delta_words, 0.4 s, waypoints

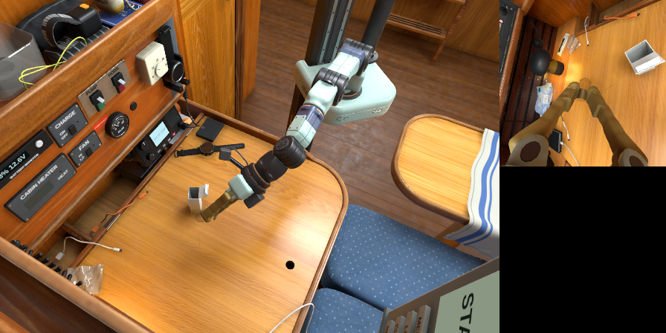R -61 656 325, -73 59 -33, 36 76 55, 14. Camera 1562, 3 82 57, 100 -4 0

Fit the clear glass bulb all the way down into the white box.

R left 5 up 5 away 20 tipnear 22 cw 22 tipright 14 close 4
